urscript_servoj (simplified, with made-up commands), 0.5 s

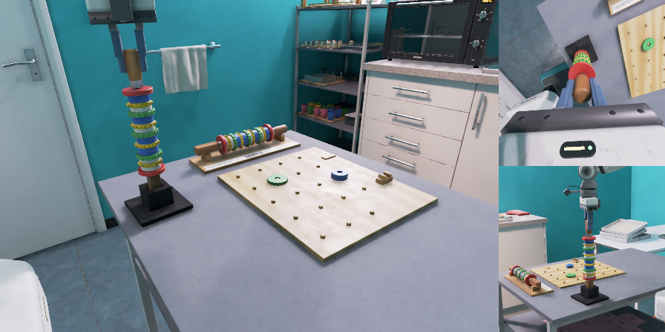R joints -42 11 97 0 72 153, 413 321 316, 0 0 -100, 94 -35 0, 27. Torso joints 443. Base. Camera 227 -328 389, 51 75 -42, 81 -58 -4
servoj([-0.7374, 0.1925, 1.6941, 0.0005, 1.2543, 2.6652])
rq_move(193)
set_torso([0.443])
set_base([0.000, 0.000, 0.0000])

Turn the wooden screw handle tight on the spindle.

servoj([-0.7338, 0.1898, 1.6962, 0.0045, 1.2521, 2.9293])
rq_move(159)
